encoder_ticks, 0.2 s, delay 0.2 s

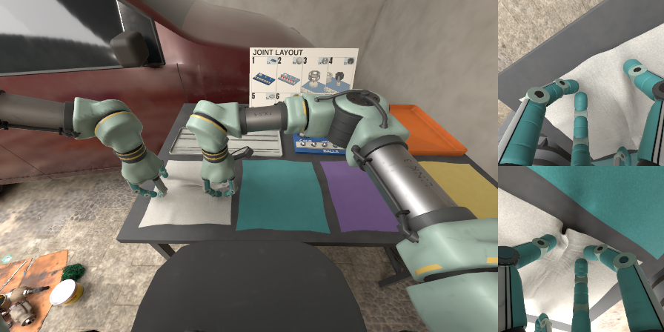R joints 92 2 -94 96 -121 104 62, 422 80 25, 0 0 -100, -100 1 0, 29, tips 0 -43 147, 10 6 146, -10 6 147. L joints -56 133 42 120 -100 71 40, 421 274 24, 0 0 -100, 100 -2 0, 43, tips 0 66 147, 10 -6 147, -10 -6 147. Torso joints 242. Base. Head 0 47. Camera 105 2 477, 68 0 -73, 0 -100 0
3099,2072,983,3144,667,3235,2751,29,0,-43,147,10,6,146,-10,6,147,1407,3560,2524,3415,910,2861,2506,43,0,66,147,10,-6,147,-10,-6,147,242,0,0,2048,2048,2583

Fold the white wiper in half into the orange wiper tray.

3084,2072,983,3143,652,3236,2751,29,0,-43,147,10,6,146,-10,6,147,1390,3558,2528,3413,895,2855,2514,43,0,66,146,10,-6,147,-10,-6,147,241,0,0,2048,2048,2583
